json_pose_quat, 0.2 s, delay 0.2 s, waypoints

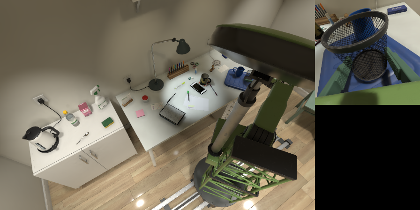R 956 33 56, 35 86 -37, 93 -37 0, 79. Base. Camera -508 313 1415, 49 28 -83, 41 -91 -7
{"arm": {"position": [0.956, 0.033, 0.056], "rotation": [0.312, -0.686, -0.464, -0.464], "gripper": 0.079}, "base": [0.000, 0.000, 0.000]}

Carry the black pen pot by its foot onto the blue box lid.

{"arm": {"position": [0.956, 0.033, 0.037], "gripper": 0.093}}
